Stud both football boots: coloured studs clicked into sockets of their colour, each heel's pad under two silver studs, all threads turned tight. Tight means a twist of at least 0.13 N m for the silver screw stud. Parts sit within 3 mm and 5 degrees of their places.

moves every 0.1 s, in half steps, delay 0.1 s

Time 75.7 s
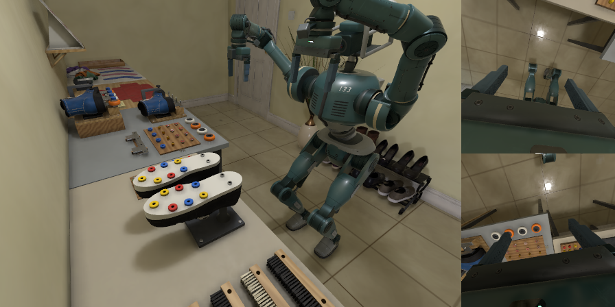C531 R507557514500600501554501416110e540519578 L556539415500600500446500584110e627508419

hold
R500496500 L500496500
R500484500e500484500 L500484500e500484500
R500468500e500468500 L500470500e500466500
R500456500e500458500 L500458500e500458500
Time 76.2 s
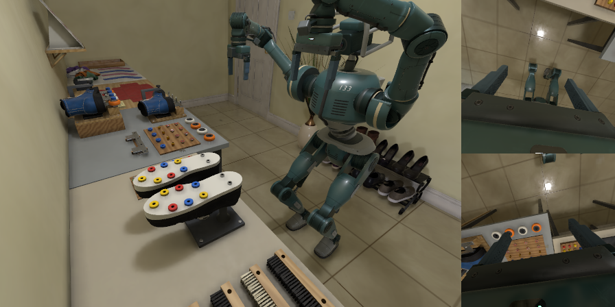C531 R507554514500600501554501416110e540518578 L556536415500600500446500584110e627507419

R500450500e500456497 L500448500e497458502
R500452500e502456499 L500450500e497458502
R500456500e502458499 L500456500e498460501
R500460500e500460500 L500462500e500460500
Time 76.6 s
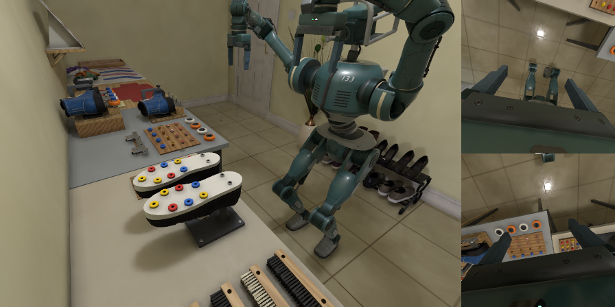C531 R507543514500600500554501416110e540508578 L556525415500600500446500584110e626497419

R500460500e500460500 L500462500e500460500
R500462500e500460500 L500460500e502460499
R500462500e500460500 L500462500e502460499
R500464500e498462501 L500464500e502460499
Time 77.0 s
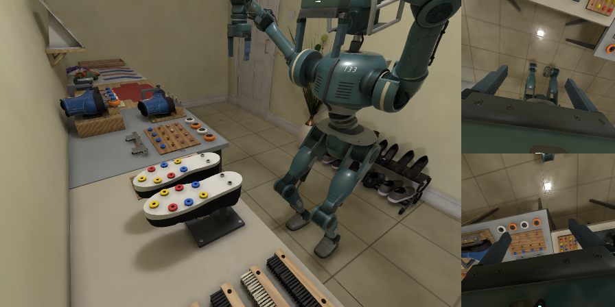C531 R507533514500600501554501416110e540497578 L556516415500600500446500584110e626486419

R500470500e498464504 L500470500e505460496
R500484500e498476504 L500484500e505472496
hold
hold
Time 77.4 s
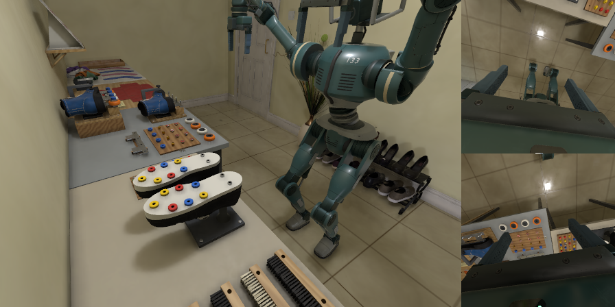C531 R507529514500600501554501416110e540492578 L556512415500600500446500584110e627480419

hold
hold
hold
B505502502
B514505505
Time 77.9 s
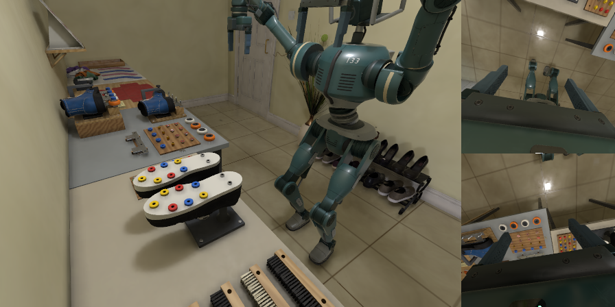C531 R507529514500600501554501416110e540492577 L556512415500600500446500584110e627481418

B523509509
B532513512
B539516514
B545518517
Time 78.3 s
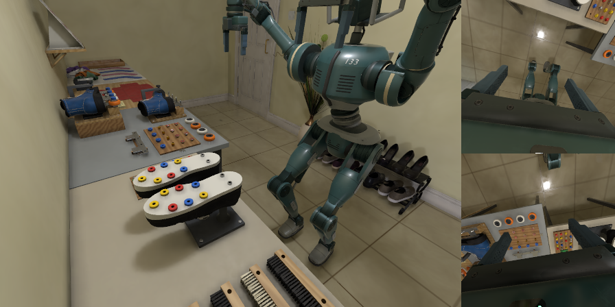C531 R500529500500600500557501418110e529492562 L552511403500600500443500582110e622481406

L499500498 B551521519
B556523521
B559524523
B561525524
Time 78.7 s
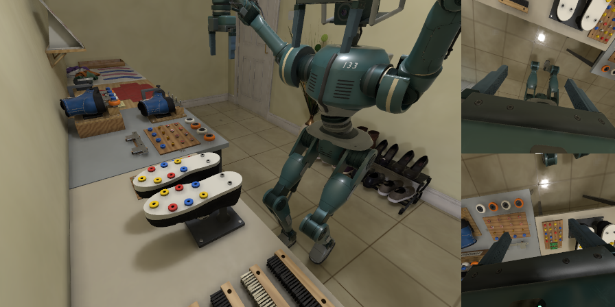C531 R486529471500600501562501421110e512492534 L544511377500600500438500579110e614481384

B563526524
B562526523
B560525522
B558524522
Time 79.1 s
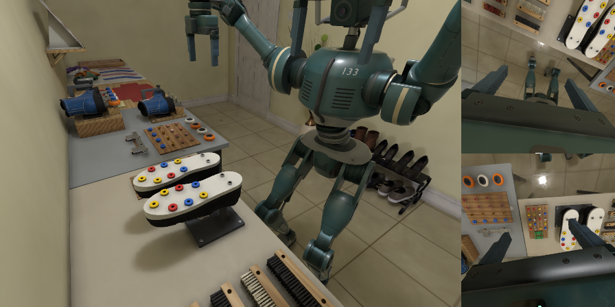C531 R473529435500600501567501426110e494492500 L538512346500600500433500574110e607481358

B553522520
B547519518
B541517516
B534514513
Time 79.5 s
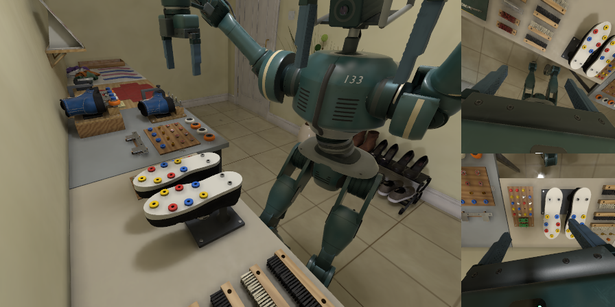C531 R464529405500600501572501430110e481492473 L534512320500600500428500570110e602481338

B526510510
B518507507
B509503503
hold
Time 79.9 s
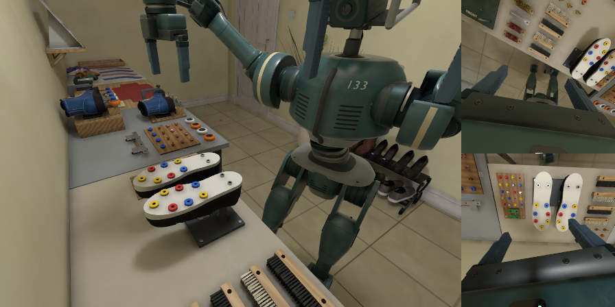C531 R461529391500600501573501432110e477492462 L533512308500600500426500568110e601481329

hold
hold
hold
hold
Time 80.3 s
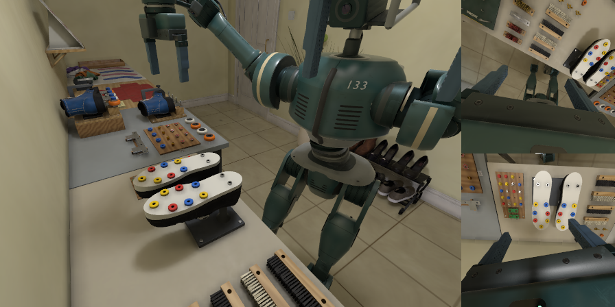C531 R461529392500600500573501432110e477492462 L533511308500600500426500568110e601481330

hold
hold
hold
R496498505500504500500
R491498512500508503500
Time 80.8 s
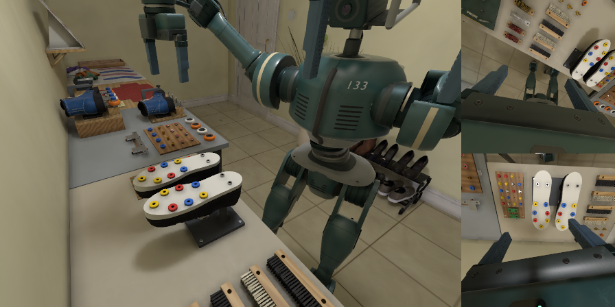C531 R461529392500600501573501431110e477492463 L533511308500600500426500568110e601481330

R486496518500512503500
R484494525500518503500e510496520
R480492533499524506500e512496526
R476492541499528506500e513498533
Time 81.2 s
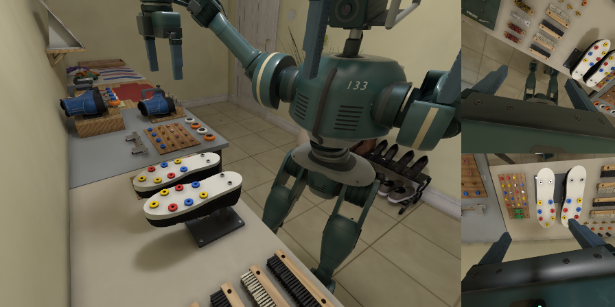C531 R457528397496600500563502422110e479491467 L533511308500600500426500568110e601481330

R472492549499534506500e513500538
R469494556498538507500e514504542
R469496561496540505500e518508547
R469496569495544504500e519508548
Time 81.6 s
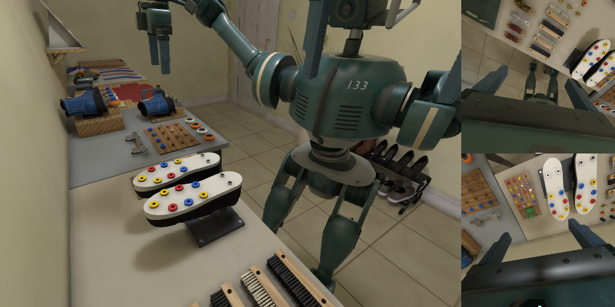C531 R451527407493600500542503409110e481492474 L533511308500600500426500568110e601481330

R470498573495548504500e519512551
R472504576494550502500e517518552
R474512578493552500500e518524554
R476518578494554499500e518528554
